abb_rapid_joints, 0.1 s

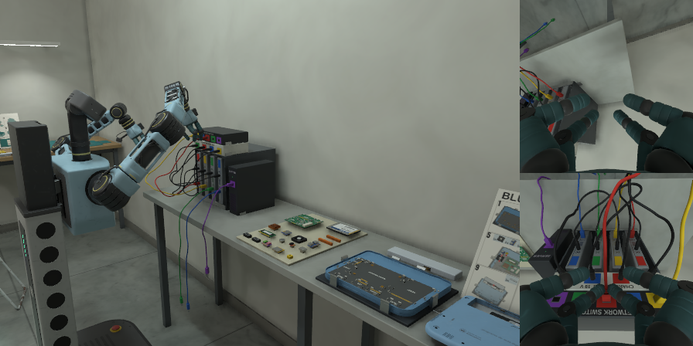R joints 133 6 -95 63 109 -98 -33, 510 1 1054, 37 -1 -93, -1 100 -1, 36, tips 19 -26 111, 19 26 111, -19 8 128, -19 -9 128. L joints 136 85 -98 117 104 -92 -75, 433 336 977, 49 -18 -85, 34 94 0, 37, tips 19 27 111, 19 -26 111, -19 -19 131, -19 18 131. Torso joints 473. Base. Camera -317 -1495 1324, 60 77 -24, 79 -62 -1
T_ROB_R: MoveAbsJ [132.9,6.0,-94.8,63.0,109.4,-97.6,-33.2], vmax, fine, tool0;
T_ROB_R: g_MoveTo 36.4;
T_ROB_R: Set_thumb [18.6,-26.2,110.6];
T_ROB_R: Set_index [18.6,26.4,110.7];
T_ROB_R: Set_middle [-18.6,8.4,128.3];
T_ROB_R: Set_ring [-18.6,-9.2,128.1];
T_ROB_L: MoveAbsJ [136.3,85.4,-97.7,116.6,103.7,-91.5,-75.0], vmax, fine, tool0;
T_ROB_L: g_MoveTo 36.7;
T_ROB_L: Set_thumb [18.6,26.6,111.1];
T_ROB_L: Set_index [18.6,-26.3,110.9];
T_ROB_L: Set_middle [-18.6,-18.6,131.2];
T_ROB_L: Set_ring [-18.6,18.4,131.0];
Set_torso [472.6];
Set_base [0.0,0.0,0.0];

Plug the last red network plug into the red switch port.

T_ROB_R: MoveAbsJ [132.6,5.7,-95.0,62.1,109.1,-97.4,-33.8], vmax, fine, tool0;
T_ROB_R: g_MoveTo 36.5;
T_ROB_R: Set_thumb [18.5,-26.3,110.6];
T_ROB_R: Set_index [18.6,26.6,110.8];
T_ROB_R: Set_middle [-18.6,-10.2,117.8];
T_ROB_R: Set_ring [-18.6,9.5,117.5];
T_ROB_L: MoveAbsJ [136.2,85.2,-97.8,116.3,103.6,-91.4,-75.1], vmax, fine, tool0;
T_ROB_L: g_MoveTo 37.1;
T_ROB_L: Set_thumb [18.6,26.7,111.2];
T_ROB_L: Set_index [18.6,-26.8,111.4];
T_ROB_L: Set_middle [-18.6,-18.5,131.3];
T_ROB_L: Set_ring [-18.6,18.2,130.6];
Set_base [0.2,0.0,0.0];
